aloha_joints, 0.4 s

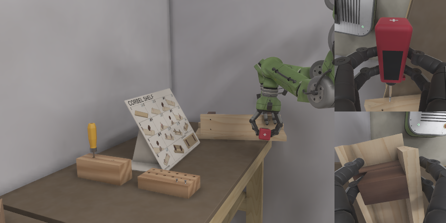R joints 28 -21 53 66 123 136 6, 364 -373 96, -17 -1 -98, -6 100 0, 88, tips 18 -52 147, 18 52 146, -18 52 147, -18 -52 147. L joints -48 -12 30 90 128 131 11, 336 -63 104, 9 1 -100, 98 19 9, 34, tips 18 28 142, 18 -22 141, -18 -22 140, -18 28 144. Torso joints 829. Base. Camera 102 1188 420, 47 -87 -17, -88 -47 -4
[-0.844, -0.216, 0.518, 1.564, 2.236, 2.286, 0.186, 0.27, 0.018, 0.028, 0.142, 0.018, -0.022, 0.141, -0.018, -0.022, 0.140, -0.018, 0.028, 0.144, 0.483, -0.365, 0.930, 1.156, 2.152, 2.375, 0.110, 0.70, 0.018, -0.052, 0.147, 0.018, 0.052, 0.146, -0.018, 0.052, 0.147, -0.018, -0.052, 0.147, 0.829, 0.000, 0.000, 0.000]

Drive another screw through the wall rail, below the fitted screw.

[-0.900, -0.140, 0.331, 1.568, 2.587, 1.922, 0.542, 0.15, 0.018, -0.025, 0.109, 0.017, 0.037, 0.088, -0.019, 0.035, 0.089, -0.019, -0.038, 0.086, 0.483, -0.364, 0.929, 1.156, 2.152, 2.375, 0.111, 0.70, 0.018, -0.052, 0.147, 0.018, 0.052, 0.146, -0.018, 0.049, 0.146, -0.018, -0.049, 0.147, 0.829, 0.000, 0.000, 0.000]
